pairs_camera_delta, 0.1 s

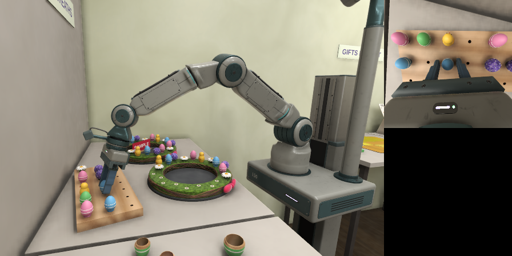R -267 178 675, -28 96 1, -57 -17 81, 41. Base. Camera 358, 3 -98 -19

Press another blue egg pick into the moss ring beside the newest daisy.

position x=+0 y=-1 z=+0 grip=-27
